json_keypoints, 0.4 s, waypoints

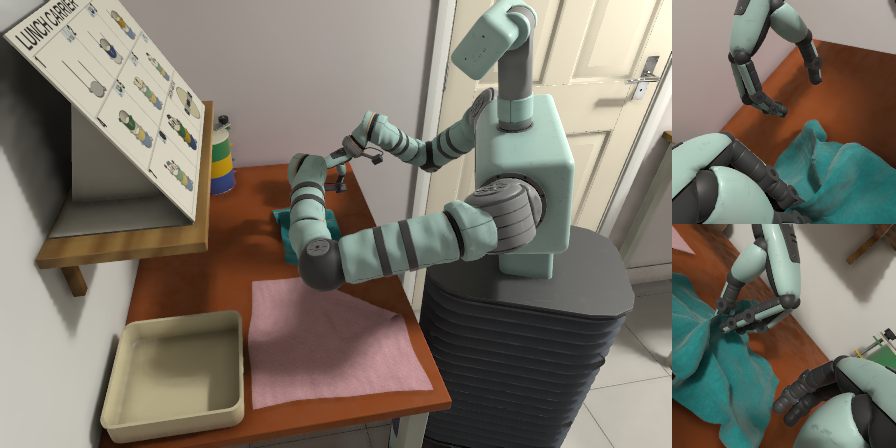R 492 -141 66, 17 7 -98, 87 47 18, 38, tips 12 14 104, 18 65 105, 3 65 105. L 513 -27 56, 0 -1 -100, -44 90 -1, 0, tips 12 -29 106, 17 -39 105, 4 -39 105. Base. Camera 216 927 753, 18 -78 -59, -97 -23 1
{"right": {"points": [472.3, -149.8, 184.1, 467.0, -154.6, 60.9, 517.4, -127.6, 71.4], "thumb": [12.3, 13.9, 104.2], "index": [18.1, 64.8, 105.1], "middle": [3.4, 64.5, 105.4]}, "left": {"points": [512.4, -25.8, 176.2, 508.6, -17.7, 56.1, 517.3, -35.7, 56.3], "thumb": [12.4, -28.6, 105.6], "index": [17.5, -39.4, 104.6], "middle": [3.7, -38.8, 104.8]}, "base": [0.0, 0.0, 0.000]}

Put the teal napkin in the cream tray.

{"right": {"points": [472.6, -149.8, 183.7, 467.4, -154.5, 60.4, 517.5, -127.6, 70.8], "thumb": [12.4, 14.0, 104.2], "index": [18.0, 64.9, 105.1], "middle": [3.4, 64.6, 105.4]}, "left": {"points": [513.1, -12.0, 238.2, 510.6, -3.4, 118.1, 520.1, -21.8, 118.4], "thumb": [13.3, -38.8, 102.1], "index": [17.1, -34.6, 102.0], "middle": [3.8, -37.3, 104.1]}}
